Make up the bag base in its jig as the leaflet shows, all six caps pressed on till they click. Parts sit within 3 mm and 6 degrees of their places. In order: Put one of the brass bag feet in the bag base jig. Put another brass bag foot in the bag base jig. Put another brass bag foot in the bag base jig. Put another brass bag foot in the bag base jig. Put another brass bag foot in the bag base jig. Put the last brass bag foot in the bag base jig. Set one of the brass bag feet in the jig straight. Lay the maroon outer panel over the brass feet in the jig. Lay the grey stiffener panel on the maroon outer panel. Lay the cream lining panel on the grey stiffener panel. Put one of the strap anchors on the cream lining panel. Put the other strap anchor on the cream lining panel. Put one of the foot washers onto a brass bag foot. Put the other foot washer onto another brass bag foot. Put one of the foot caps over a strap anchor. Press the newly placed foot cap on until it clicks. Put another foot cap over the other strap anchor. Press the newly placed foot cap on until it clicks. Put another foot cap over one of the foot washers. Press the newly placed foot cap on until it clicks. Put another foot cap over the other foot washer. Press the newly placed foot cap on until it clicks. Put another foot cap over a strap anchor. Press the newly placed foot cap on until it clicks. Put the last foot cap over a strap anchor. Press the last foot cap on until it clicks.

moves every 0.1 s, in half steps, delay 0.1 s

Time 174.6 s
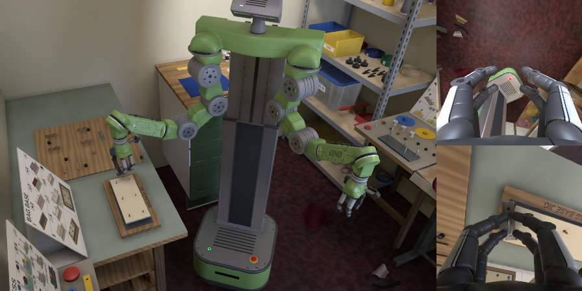C538 R408783571500600501570501429005t518491645i518512646m482513647r482489648e472746605 L640773516500600500428500430040t518528647i518472646m482472646r482528646e599737577

R536498400498522499500
R539498402498522501500
R539498402498520501500
R541498401498520499500
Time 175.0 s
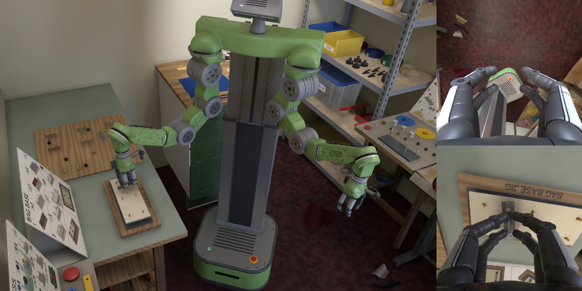C538 R416783549500600501557501418005t518491645i518512646m482513647r482489648e469747597 L640773516500600500428500430040t518528647i518472646m482472646r482528646e599737577

R542498405498520499500
R539498416498516501500
R533498433498512501500
R524496454498508501500
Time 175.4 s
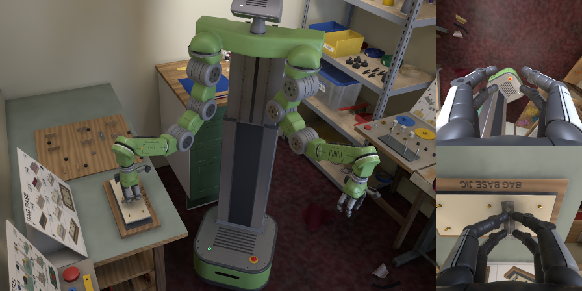C538 R424783529500600501546501411005t518491645i518512646m482513647r482489648e468747586 L640774516500600500428500430040t518528647i518472646m482472646r482528646e599737577

R515496473498506501500
R507498490
hold
hold
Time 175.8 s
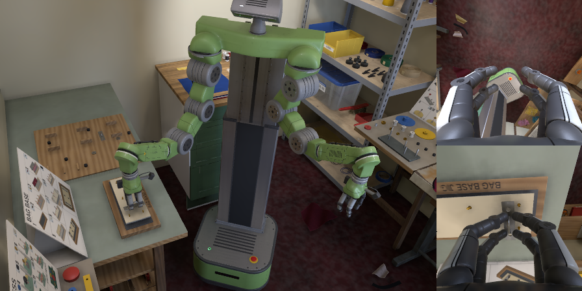C538 R428783522500600501541501409005t518491645i518512646m482513647r482489648e468747581 L640774516500600500428500430040t518528647i518472646m482472646r482528646e599737577

hold
R502500499
R504504493
R506506486498502501500
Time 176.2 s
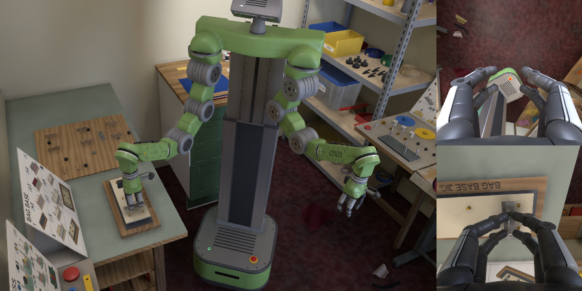C538 R428783521500600500541500409005t518491645i518512646m482513647r482489648e468747581 L640773517500600500428500430040t518528647i518472646m482472646r482528646e599737577

R510508483
R508508485498502501500
R507506490
R503508497
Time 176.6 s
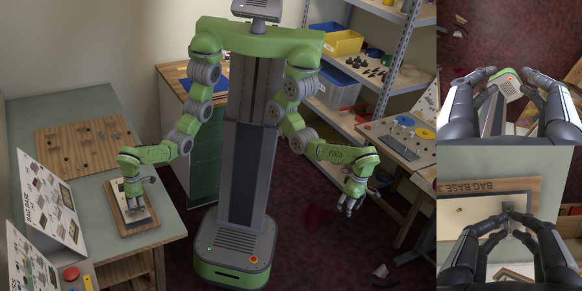C538 R429785518500600500540500408005t518491645i518512646m482513647r482489648e468749579 L640774516500600500428500430040t518528647i518472646m482472646r482528646e599737577

R502512499
R501514502
R501512502
R499508502
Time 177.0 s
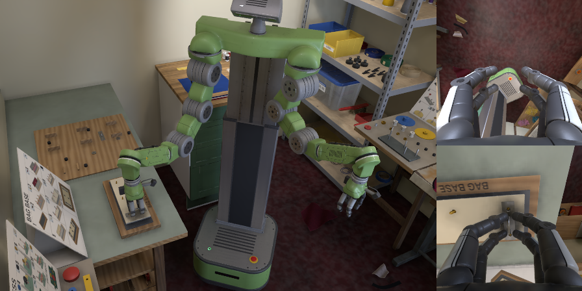C538 R430788517500600499540500408005t518491645i518512646m482513647r482489648e469750579 L640774517500600500428500430040t518528647i518472646m482472646r482528646e599737577

R501506502
Rt500497500i500499498m500497498r500505497
Rt500491502i500506500m500504500r500496499
Rt500487502i500510501m500509500r500489499
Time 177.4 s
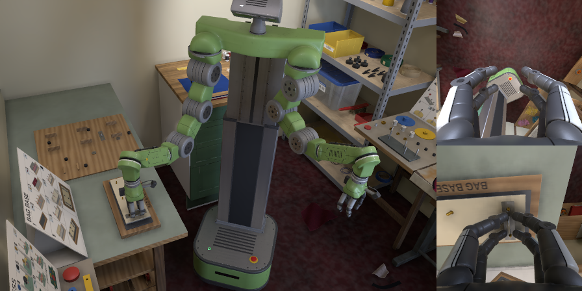C538 R430789517500600499540500408006t518490645i518512646m482513646r482488647e469750580 L640774517500600500428500430040t518528647i518472646m482472646r482528646e599737577

Ri500510501m500510500r500488500
Rm500507500
Rr500496500
Rr500499500
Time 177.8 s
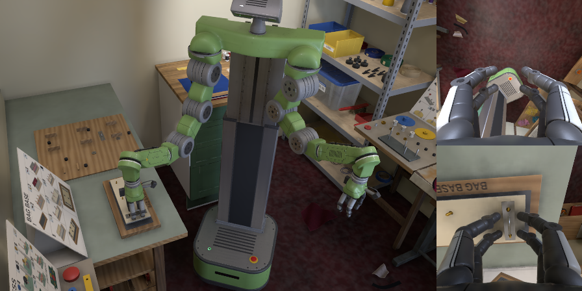C538 R430789517500600499540500408028t518478647i518522647m482522646r482478647e469750580 L640774516500600500428500430040t518528647i518472646m482472646r482528646e599737577

hold
hold
R499490502
R499478502
R499468504500502500500
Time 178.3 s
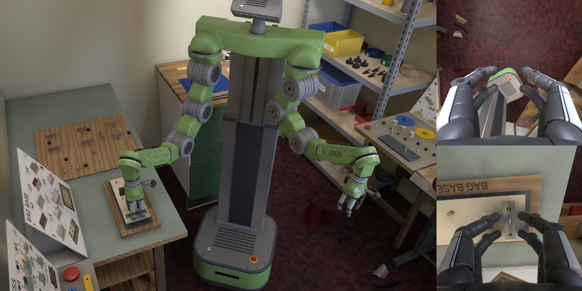C538 R430788517500600499540499408029t518477647i518523646m482523646r482477647e469750580 L640774516500600500428500430040t518528647i518472646m482472646r482528646e599737577

R498464509t500504500i500497500m500498500r500503500
R487470527500506500500t500505500i500495500m500496500r500505500
R476482548499512498500m500496500
R464490572500520500500t500502499r500503499
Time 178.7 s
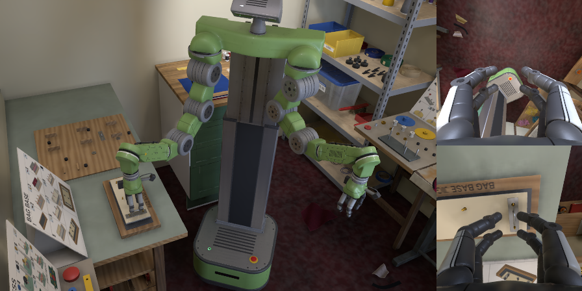C538 R428782521500600499537499407022t518481647i518520647m482521646r482480647e468748580 L640774516500600500428500430040t518528647i518472646m482472646r482528646e599737577

R458492587502526499500m500498500r500501500
R454494594502528499500
R452496595502530499500t500499500
R452500597502532499500
